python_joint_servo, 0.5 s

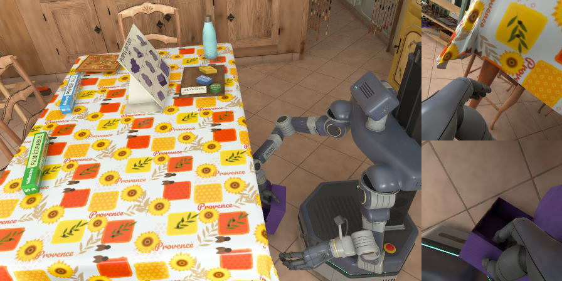R joints 40 64 -99 80 90 -85 60, 364 -108 268, -81 35 -47, 46 -10 -88, 4, tips 17 36 123, 21 55 126, 4 54 125, -12 53 121, -28 53 109. L joints 90 19 -33 132 63 -90 46, 393 321 530, 57 -65 -50, -75 -66 0, 96, tips 15 12 123, 21 -106 124, 4 -106 125, -12 -107 122, -28 -105 102. Torso joints 30. Base. Camera 616 1017 1593, 3 -78 -62, -100 3 -8
right.servo_j([0.700, 1.124, -1.732, 1.389, 1.575, -1.484, 1.052])
right.gripper.move(0.004)
right.move_thumb(0.017, 0.036, 0.123)
right.move_index(0.021, 0.055, 0.126)
right.move_middle(0.004, 0.054, 0.125)
right.move_ring(-0.012, 0.053, 0.121)
right.move_little(-0.028, 0.053, 0.109)
left.servo_j([1.571, 0.326, -0.584, 2.310, 1.100, -1.578, 0.804])
left.gripper.move(0.096)
left.move_thumb(0.015, 0.012, 0.123)
left.move_index(0.021, -0.106, 0.124)
left.move_middle(0.004, -0.106, 0.125)
left.move_ring(-0.012, -0.107, 0.122)
left.move_little(-0.028, -0.105, 0.102)
torso.move(0.030)
base.move(0.000, 0.000, 0.000)

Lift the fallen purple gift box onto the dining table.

right.servo_j([1.014, 1.182, -1.813, 1.717, 1.404, -1.354, 0.763])
right.gripper.move(0.000)
right.move_thumb(0.017, 0.060, 0.113)
right.move_index(0.020, 0.037, 0.118)
right.move_middle(0.005, 0.046, 0.121)
right.move_ring(-0.012, 0.051, 0.120)
right.move_little(-0.027, 0.052, 0.109)
left.servo_j([1.572, 0.324, -0.584, 2.310, 1.099, -1.578, 0.802])
left.move_ring(-0.012, -0.106, 0.122)
left.move_little(-0.028, -0.104, 0.102)
